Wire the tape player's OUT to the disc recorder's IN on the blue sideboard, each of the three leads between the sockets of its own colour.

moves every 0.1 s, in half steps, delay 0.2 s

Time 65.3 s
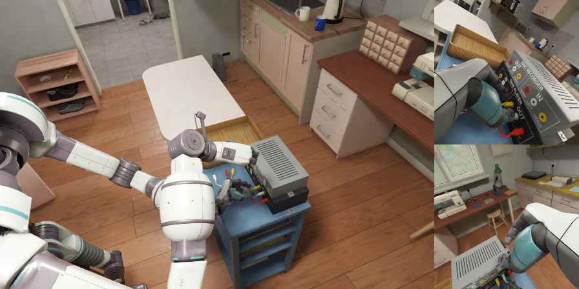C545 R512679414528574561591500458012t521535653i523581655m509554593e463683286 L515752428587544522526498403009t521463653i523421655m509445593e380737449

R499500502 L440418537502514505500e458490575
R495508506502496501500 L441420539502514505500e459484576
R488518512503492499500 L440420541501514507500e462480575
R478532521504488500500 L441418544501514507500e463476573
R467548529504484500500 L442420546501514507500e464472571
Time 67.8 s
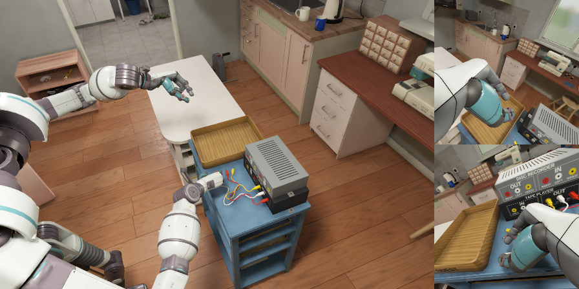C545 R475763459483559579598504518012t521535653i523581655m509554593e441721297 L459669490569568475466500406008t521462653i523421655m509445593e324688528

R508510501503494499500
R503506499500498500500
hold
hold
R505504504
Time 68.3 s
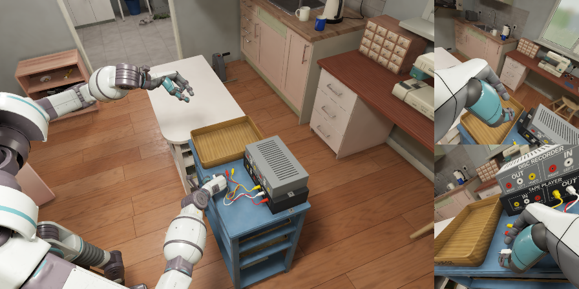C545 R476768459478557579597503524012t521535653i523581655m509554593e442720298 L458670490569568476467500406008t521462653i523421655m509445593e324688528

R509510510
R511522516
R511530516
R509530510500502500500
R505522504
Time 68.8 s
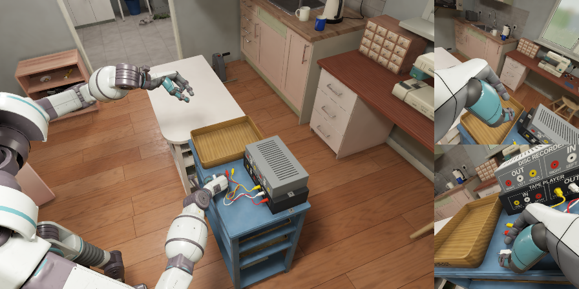C545 R477771462478557579597504524012t521535653i523581655m509554593e442721300 L458670490569568476467500406008t521462653i523421655m509445593e324688528

R502516501
R500508500
R500504500
hold
Rt499502500i500498500
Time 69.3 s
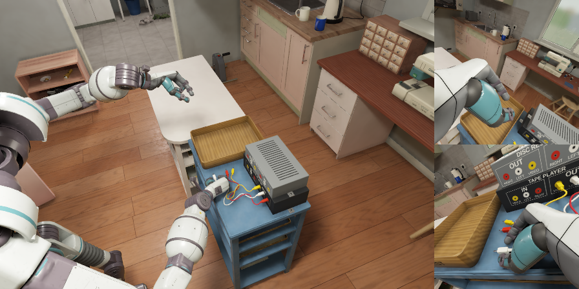C545 R478775463479557579597504523012t522535653i523581655m509554593e439723303 L458669490569568476467500406008t521462653i523421655m509445593e324688528

Rt500506499i501495499m500500497
R502504501t500510498i501491498m500499496
R502504501t500515496i502486496m500499496
R502504501t500514496i502487496m500500496
Rt500511497m500500496
Rt499511497m500500496
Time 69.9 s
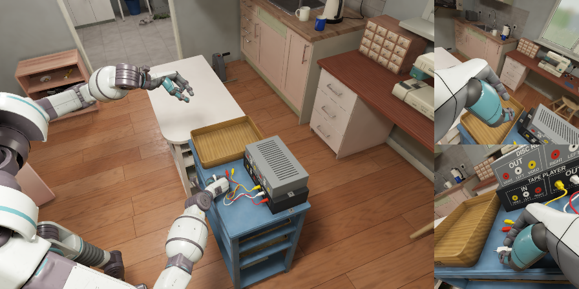C545 R478776463479557579597504523000t524543651i524572653m509553589e439724303 L458670490569568476467500406008t521462653i523421655m509445593e324688528

Rt499512497i501490497m500500496
Rm500500496
Ri502489497m500500496
Rt499513496i502488496m500501497
hold
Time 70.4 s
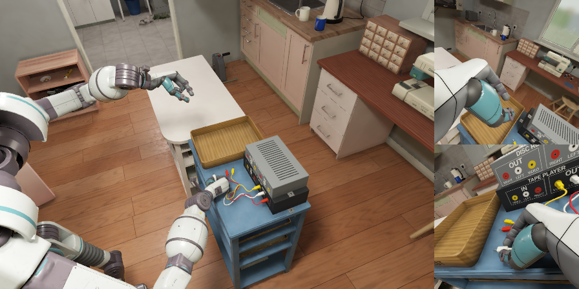C545 R478776463479557579597504523000t524544652i524572653m509554583e439724303 L458669490569568476467500406008t521462653i523421655m509445593e324688528

hold
R500494500i502488496m500501499
R500484500500502500500
R500468496500512500500t500510497i502490497m500501499e490508493
R500456491500522500500t501505499i501495499e475522493
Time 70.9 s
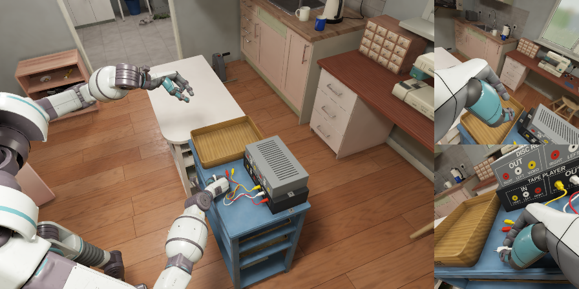C545 R478775462479557579597504523000t522544652i524572653m509555579e439724303 L458670490569568476467500406008t521462653i523421655m509445593e324688528

R503446484500532500500t501504499e463532494
R509440475500538500500t501506498i500494498
R518438469501540498500t501508497i501492497
R524444467500540500500t501510497i501490497e465528509
R530452463500540500500t502512497i502489497e474522515
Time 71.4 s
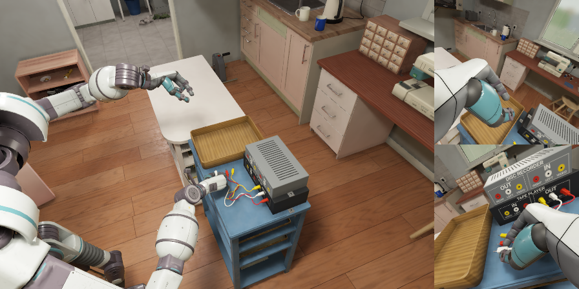C545 R481762458499557582600504499000t522544652i524573654m509556579e433729301 L458669490569568476467500406008t521462653i523421655m509445593e324688528

R532456462500540500500t502513496i502487496e477520518
R535460461498540499500e479520523
R538462460499542497500t502514496i502486495e482518529
R542468460501542498500e485514533
R544474461500542500500e488512536
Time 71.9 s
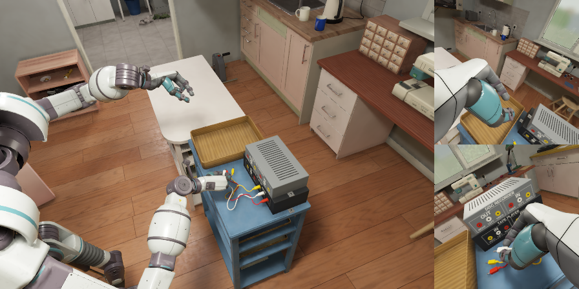C545 R490750448527558577593504464000t522544652i524572654m509556579e426735304 L459670490569568476467500406008t521462653i523421655m509445593e324688528

R547476460500540500500e491508540
R547480460498540499500e494508543
R551484459498542499500e497504547
R551490464500542500500e501502551
R555494465500542500500e504498554
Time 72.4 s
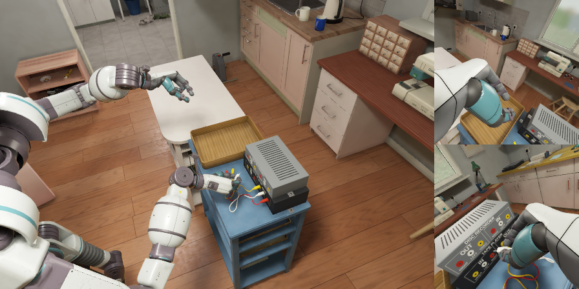C545 R505743435555557561572504431000t522544652i524572654m509556579e423738315 L458670490569568476467500406008t521462653i523421655m509445593e324688528

R555504470498540499500e504496559
R548508480498540499500e505494568
R537514490500540500500e501492575
R524516500500536500500e499492576
R515510505498530499500e500490568
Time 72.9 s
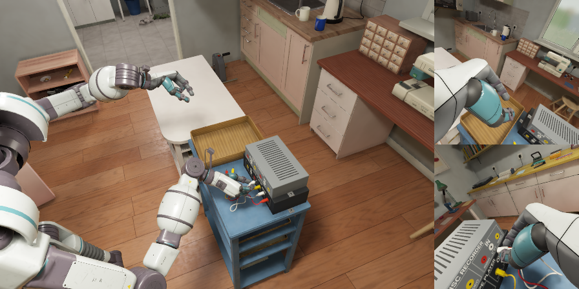C545 R518743428571557540547504412000t522544652i524572654m509556579e424737326 L459669490569568476467500406008t521462653i523421655m509445593e324688528

R508510506498522499500
R503508503500512500500t502509497i501491497
R502502501500506500500t502504499i501495499
hold
hold
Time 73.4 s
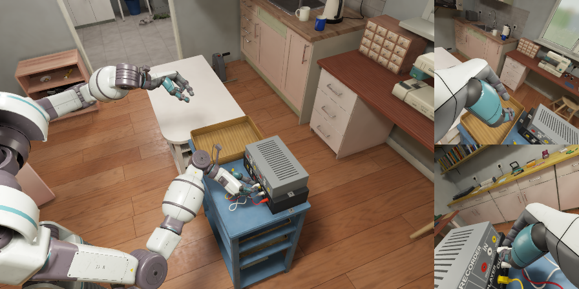C545 R521746428578557525529504404000t523544652i524572654m509556579e423735340 L459670490569568476467500406008t521462653i523421655m509445593e324688528

Rt501506498i501494498
Rt501507498i501493498
R505500502t501508498
R508500506i501492498
R508500506
R507500503
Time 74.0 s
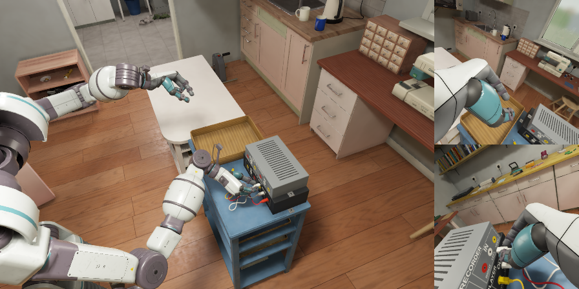C545 R522746428578557525528504404000t524544653i524573654m509556579e424735341 L458669490569568476467500406008t521462653i523421655m509445593e324688528

R509500504
R509500504
hold
hold
hold
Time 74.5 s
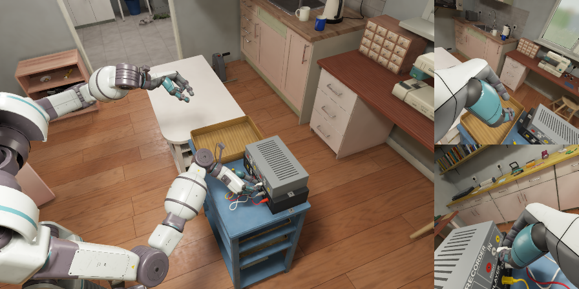C545 R524746429578557525528503404000t524544653i524572655m509556579e425734343 L458669490569568476467500406008t521462653i523421655m509445593e324688528

R505502504501502498500
R508502506501504498500
R510502507501506498500
R511502505501504498500t501509498i501491497
Rt502511497i502489496
Rt502512496i502487495
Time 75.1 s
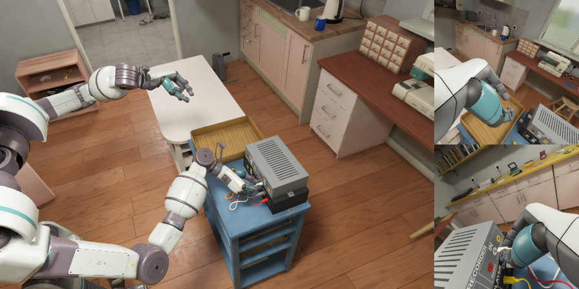C545 R524746430579556523525504403000t523544653i524572655m509556579e425733345 L458669490569568476467500406008t521462653i523421655m509445593e324688528

Rt502514496i502486495
Rt502515495i502484494
Rt502511496i502488496
Rt501504499i501496499
R500500500t500499500i500501500
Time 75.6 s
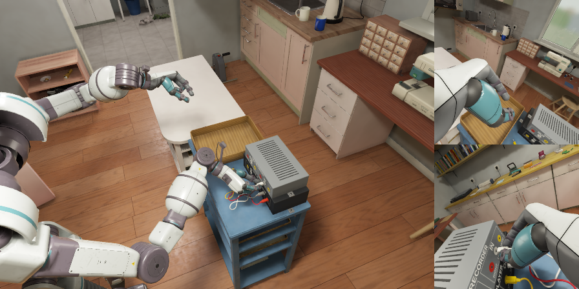C545 R525746430580556523525504403000t523544652i524572654m509556579e425733346 L458669490569568476467500406008t521462653i523421655m509445593e324688528

hold
Rt500499500i500501500
Rt500499500
R501500498501500498500
R499504497502494490500
R495506496505490485500
R490512493506488481500e493516451
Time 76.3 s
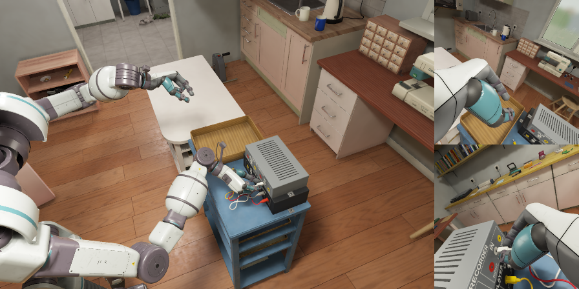C545 R525746430580555523525504403003t523542653i524574654m509556579e424733346 L458669490569568476467500406008t521462653i523421655m509445593e324688528

R487510494508486477500
R487512494508486477500
R491508496506486481500
R498502499503492488500
hold
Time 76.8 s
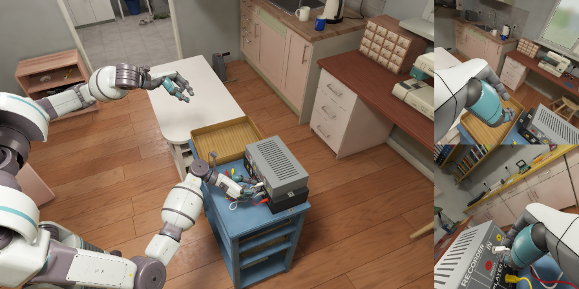C545 R523748430585540534536504407003t523542653i524574654m509556579e422737334 L459670490569568476467500406008t521462653i523421655m509445593e324688528

Rt500499500m500500502
hold
Rt498500500i499502500m500498514
R497502501t499504500 L500500500
R495504502
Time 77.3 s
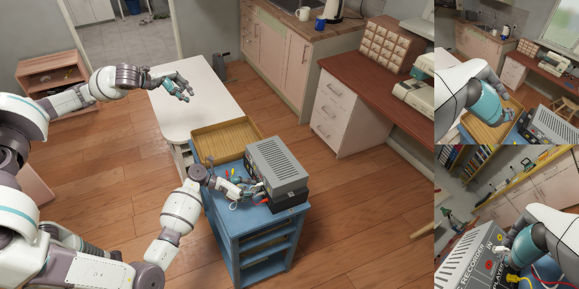C545 R523748430586535538539503408004t523541653i524575655m509556581e422738332 L458670490569568476467500406008t521462653i523421655m509445593e324688528

Ri500501500
Rt500503500
Rt500503500i500501500
hold
Rt500503500i500501500
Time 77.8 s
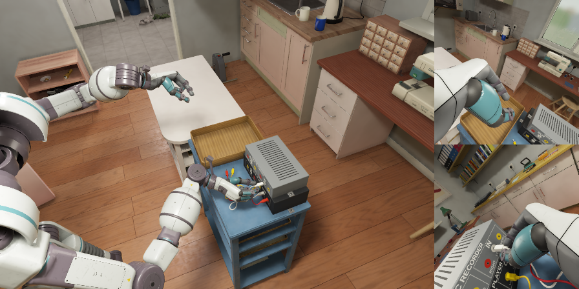C545 R522749430586535538539503408000t522546653i524577655m509554593e421738332 L458670490569568476467500406008t521462653i523421655m509445593e324688528

hold
R503498499t500503500i500501500
R503498497t499503500
R506498496t500501500i500501500
R507500499t500503499i500496499m500500499
